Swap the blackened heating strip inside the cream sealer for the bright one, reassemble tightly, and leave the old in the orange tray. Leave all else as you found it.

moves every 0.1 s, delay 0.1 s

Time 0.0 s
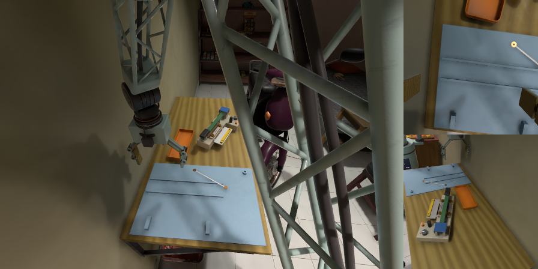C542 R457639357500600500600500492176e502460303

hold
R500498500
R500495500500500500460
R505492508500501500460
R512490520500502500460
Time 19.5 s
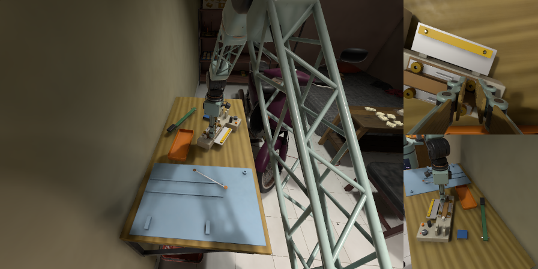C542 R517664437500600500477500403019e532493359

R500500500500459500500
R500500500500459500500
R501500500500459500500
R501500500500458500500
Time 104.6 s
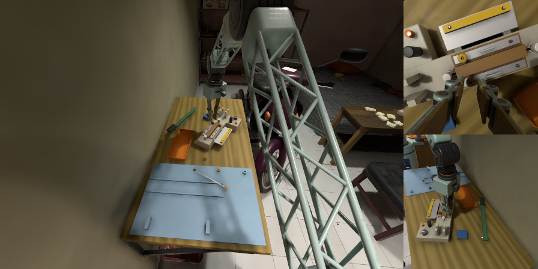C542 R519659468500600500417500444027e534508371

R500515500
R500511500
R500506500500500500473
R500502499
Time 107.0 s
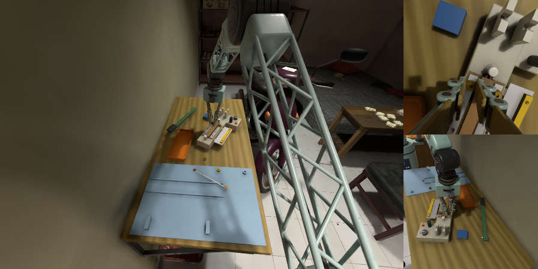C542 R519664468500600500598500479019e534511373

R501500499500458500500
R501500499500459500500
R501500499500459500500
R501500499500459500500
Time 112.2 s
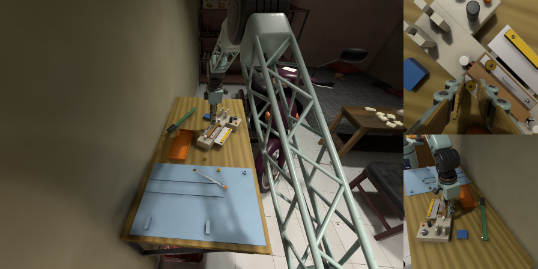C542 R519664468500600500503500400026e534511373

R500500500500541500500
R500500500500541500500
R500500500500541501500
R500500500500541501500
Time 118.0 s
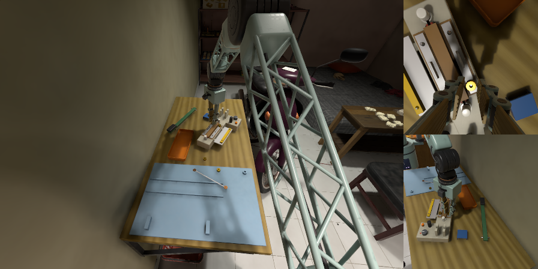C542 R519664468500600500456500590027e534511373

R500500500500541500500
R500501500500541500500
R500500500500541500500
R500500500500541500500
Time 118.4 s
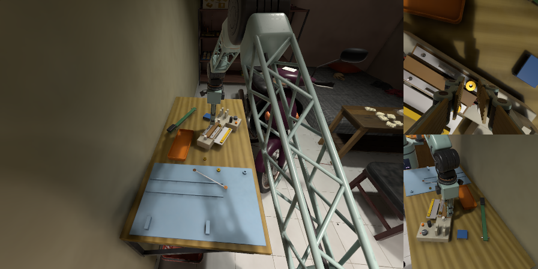C542 R519664468500600500517500599027e534511373

R500500500500542500500
R500500500500542500500
R500500500500541500500
R500500500500541500500
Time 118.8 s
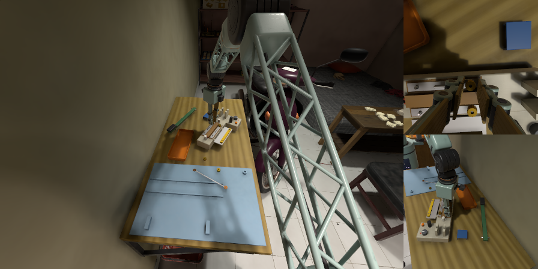C542 R519664468500600500571500570027e534511373

R500500500499541500500
R500500500499541500500
R500500500500541500500
R500500500500542500500
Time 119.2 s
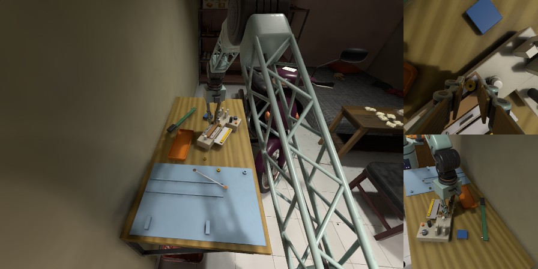C542 R519664468500600500599500517027e534511373

R500500500500542500500
R500501500500541500500
R500500500500541500500
R500500500500542500500
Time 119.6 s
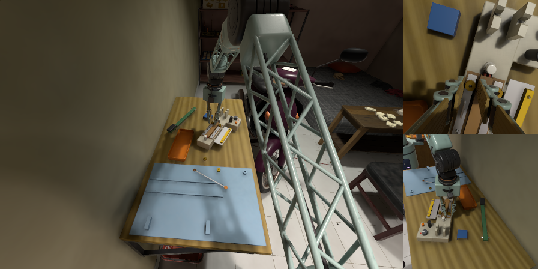C542 R519664468500600500590500456027e534511373

R500500500500541500500
R500500500500541500500
R500500500500541500500
R500500500500542500500
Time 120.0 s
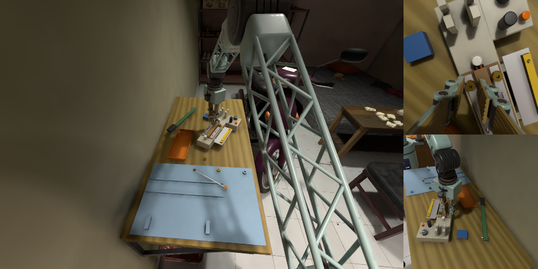C542 R519664468500600500547500412027e534511373

R500500500500542500500
R500500500500541500500
R500500500500541500500
R500500500500541500500
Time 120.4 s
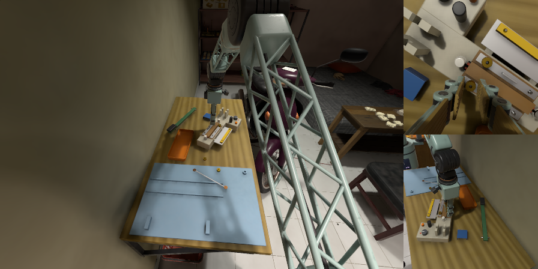C542 R519664468500600500487500401027e534511373

R500500500500541500500
R500500500500541500500
R500500500500541500500
R500500500500533500484
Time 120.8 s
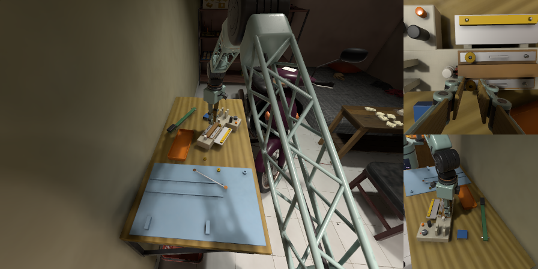C542 R519664468500600500432500427027e534511373

R500500500500517500500
R500500500500505500500
hold
hold
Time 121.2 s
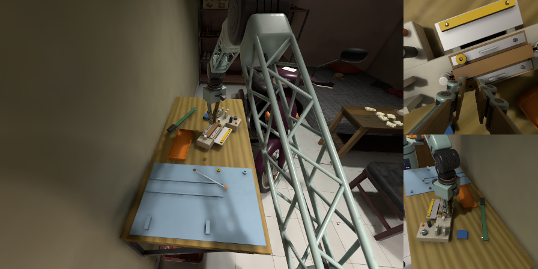C542 R519664468500600500417500445020e534511373

hold
R500500500500492500500
R500500500500476500500
R500500500500463500500
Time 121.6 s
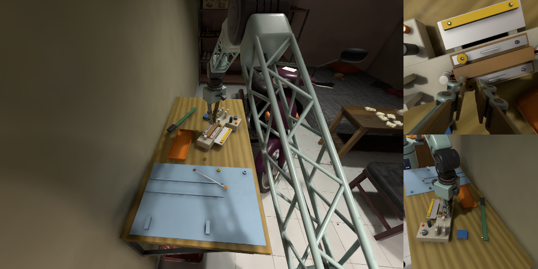C542 R519664468500600500422500437019e534511373

R500500500500459500500
R500500500500459500500
R500500500500459500500
R500500500501458500500
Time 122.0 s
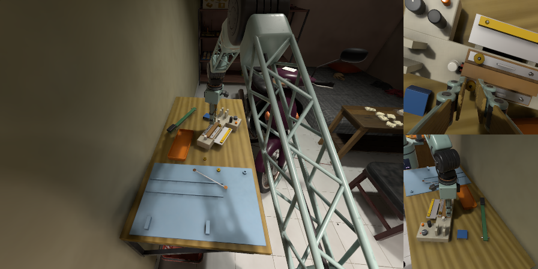C542 R519664468500600500472500404019e534511373

R500500500501458500500
R500500500500459500500
R500500500499459499500
R500500500500459500500
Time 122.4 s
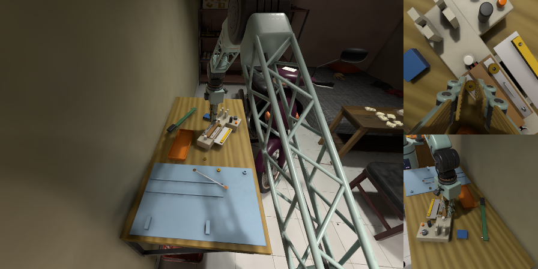C542 R519664468500600500533500406019e534511373

R500500499500459500500
R500500499500459500500
R500500499500459500500
R501500499500458500500
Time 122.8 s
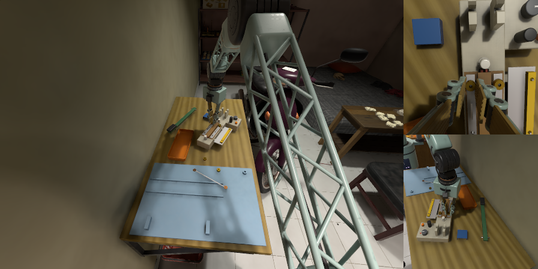C542 R519664468500600500582500442019e534511373

R501500499500458500500
R500500499500459500500
R500500499500459500500
R500500499500459500500
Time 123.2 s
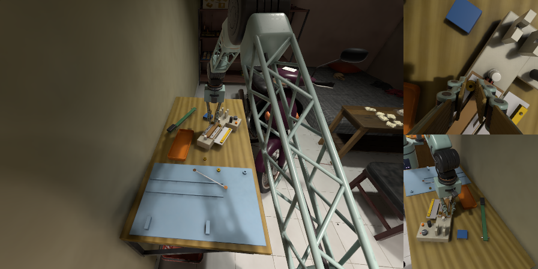C542 R519664468500600500600500501019e534511373

R501500499500459500500
R501500499500459499500
R501500499500458499500
R501500499500458499500
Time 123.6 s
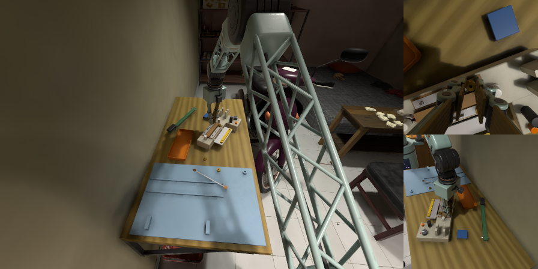C542 R519664468500600500581500559019e534511373

R501500500500459500500
R501500500500459500500
R501500500500459499500
R501500500500459499500
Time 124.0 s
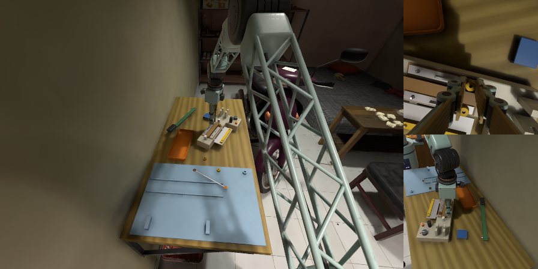C542 R519664468499600500532500595019e534511373

R501500500500459500500
R501500500500458500500
R501500500500458500500
R501500500500459499500
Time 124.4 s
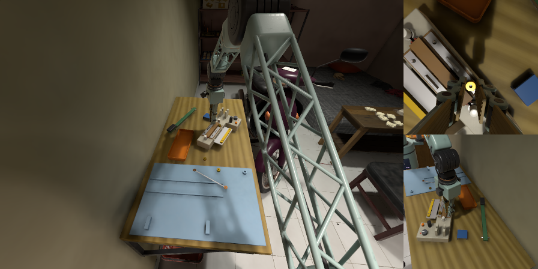C542 R519664468499600500471500596019e534511373

R501500500501459499500
R501500500501459500500
R501500500500459500500
R501500500500458500510
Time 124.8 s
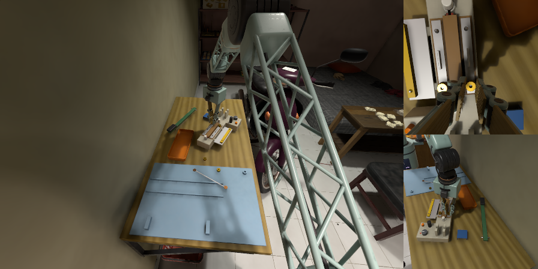C542 R519664468500600500421500561019e534511373

R501500500500469499507
R501500500500486499500
hold
hold
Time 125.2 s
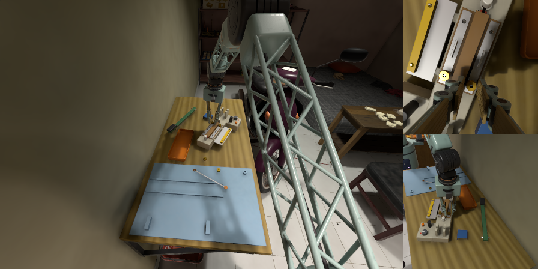C542 R519664468500600500404500529027e534511373

hold
hold
R500500500500503500500
R500500500500517500500
R500500500500533500500
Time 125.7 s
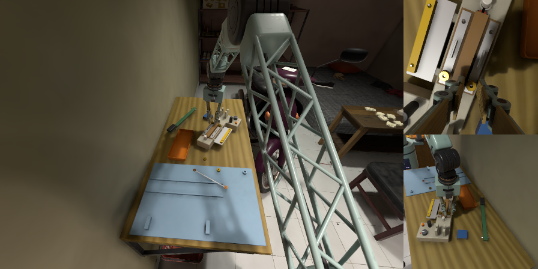C542 R519664468500600500405500531027e534511373

R500500500500541500500
R500500500500542500500
R500500500500541500500
R500500500500541500500
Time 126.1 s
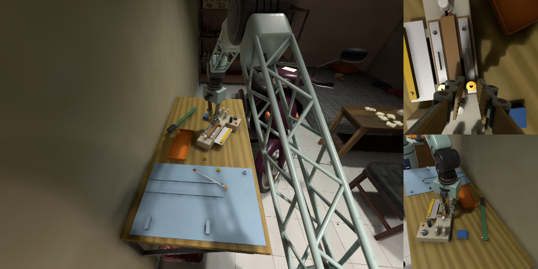C542 R519664468500600500435500576027e534511373

R500500500500541500500
R500501500500541500500
R500501500500541500500
R500500500500542500500
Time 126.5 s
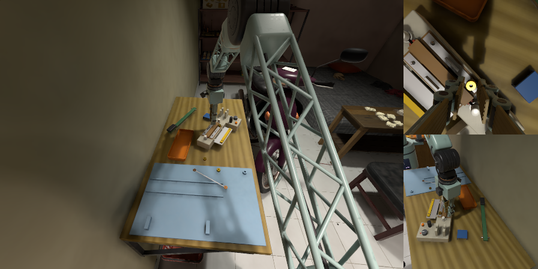C542 R519664468500600500490500600027e534511373

R500499500500542500500
R500500500500541500500
R500501500500541500500
R500500500500541500500
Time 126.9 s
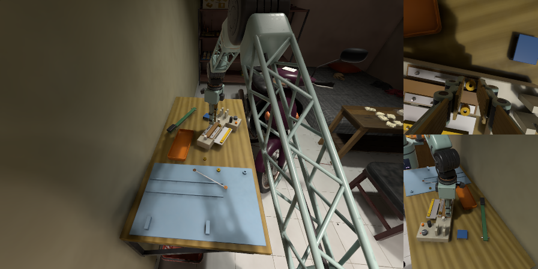C542 R519664468500600500550500586026e534511373

R500500500500541500500
R500500500500541500500
R500500500500542500500
R500500500500541500500
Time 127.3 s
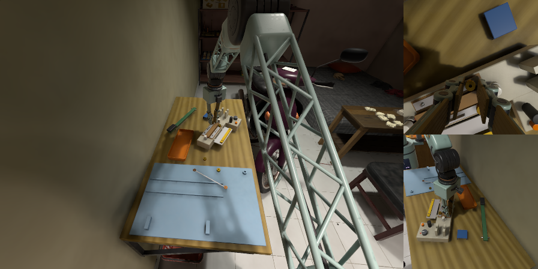C542 R519664468500600500591500541027e534511373

R500500500500541500500
R500500500500541500500
R500500500500541500500
R500500500500541500500
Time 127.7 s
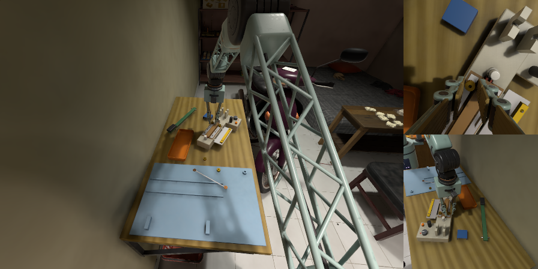C542 R519664468500600500598500481027e534511373

R500501500500542500500
R500500500500542500500
R500500500500541500500
R500500500500541500500
